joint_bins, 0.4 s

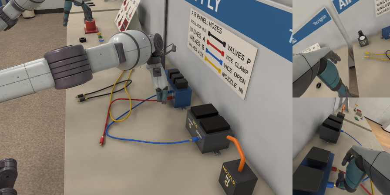R joints 140 17 -117 60 -86 99 -29, 935 -176 45, 17 11 -98, -34 -93 -17, 14, tips 24 34 133, 26 82 135, 8 54 93. L joints 125 68 -56 116 72 -101 54, 678 380 280, 1 0 -100, -97 -25 -1, 119, tips 21 14 152, 30 -130 154, 6 -130 154. Torso joints 303. Base. Camera 515 -1001 678, 31 77 -56, 92 -38 -1

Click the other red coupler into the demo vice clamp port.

140 145 132 171 135 138 161 30 128 129 128 128 128 128 128 128 128 128 128 128 128 128 128 128 255 128 128 128 128 128 128 128 128 128 128 128 128 128
